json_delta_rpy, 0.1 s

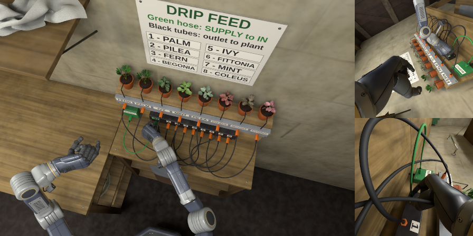R 727 163 846, 82 0 -57, 1 100 3, 2, tips 15 33 124, 16 56 125, 6 45 63, -10 42 56, -22 41 51. L 512 324 1122, 97 0 -26, -1 100 -1, 32, tips 15 -14 124, 15 -79 125, 6 -44 74, -10 -40 66, -22 -39 60. Base. Camera 345 -47 1985, 36 9 -93, 25 -97 1

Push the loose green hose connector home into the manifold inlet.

{"right": {"position": {"x": 0.7, "y": 0.2, "z": 0.4}, "grip": 0.00}, "left": {"grip": 0.33}}
